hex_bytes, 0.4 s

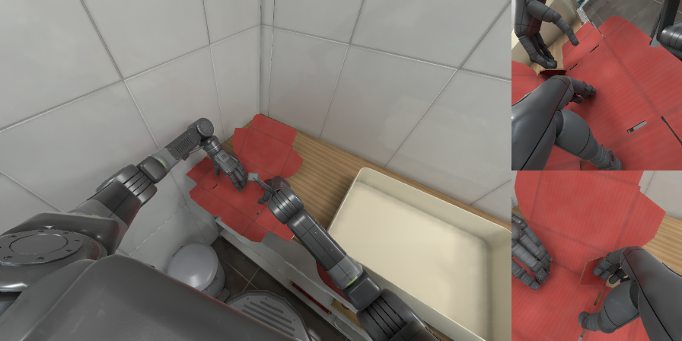R 34 593 388, -40 89 23, 50 0 87, 59, tips 15 9 124, 20 83 125, 4 84 125, -12 85 122, -27 87 109. L -108 634 474, 3 100 0, -81 3 58, 96, tips 15 13 123, 21 -107 124, 5 -108 125, -13 -107 122, -28 -104 102. Base. Head 22 50. Camera 1448, 0 77 64, 100 0 0

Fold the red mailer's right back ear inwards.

80880C80F8008008006038008008008057FE7FF80080080080080080080080080080080680380080080011D7FC7F18008018138027F880C808800800800800800800800800800800800
